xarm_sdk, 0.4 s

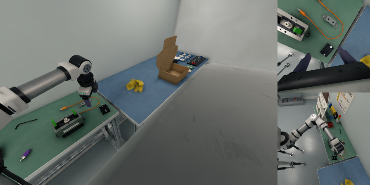R 715 -224 140, 23 -4 -97, 63 -76 18, 88. Base. Camera 225 -65 539, 50 -59 -64, -76 -65 0
arm.set_servo_cartesian([714.7, -223.7, 139.7, 169.4, -8.2, 41.4])
arm.set_gripper_position(683)
base.move(0.0, 0.0, 0.0)

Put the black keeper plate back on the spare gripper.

arm.set_servo_cartesian([707.9, -266.0, 118.9, 173.6, -2.5, 57.7])
